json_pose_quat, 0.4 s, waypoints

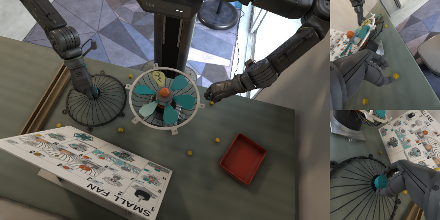R 480 -193 64, 0 0 -100, 81 58 0, 35, tips 12 14 105, 22 61 106, 5 62 105, -8 36 47, -18 35 43. L 377 263 59, 0 0 -100, -22 97 0, 27, tips 13 -19 104, 20 -59 105, 6 -59 105, -9 -34 56, -18 -33 50. Base. Camera 793 144 732, -42 -7 -90, -25 97 4
{"right": {"position": [0.480, -0.193, 0.064], "rotation": [0.000, -0.456, -0.890, 0.000], "gripper": 0.035, "thumb": [0.012, 0.014, 0.105], "index": [0.022, 0.061, 0.106], "middle": [0.005, 0.062, 0.105], "ring": [-0.008, 0.036, 0.047], "little": [-0.018, 0.035, 0.043]}, "left": {"position": [0.377, 0.263, 0.059], "rotation": [0.002, -0.112, 0.994, 0.000], "gripper": 0.027, "thumb": [0.013, -0.019, 0.104], "index": [0.020, -0.059, 0.105], "middle": [0.006, -0.059, 0.105], "ring": [-0.009, -0.034, 0.056], "little": [-0.018, -0.033, 0.050]}, "base": [0.000, 0.000, 0.000]}

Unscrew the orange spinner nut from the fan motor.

{"right": {"position": [0.480, -0.192, 0.065], "gripper": 0.056, "thumb": [0.012, 0.005, 0.104], "index": [0.021, 0.073, 0.106], "middle": [0.005, 0.074, 0.105], "ring": [-0.008, 0.034, 0.054], "little": [-0.018, 0.034, 0.047]}, "left": {"position": [0.377, 0.264, 0.059], "rotation": [0.002, -0.108, 0.994, 0.000], "gripper": 0.028, "ring": [-0.009, -0.034, 0.055], "little": [-0.018, -0.032, 0.050]}}
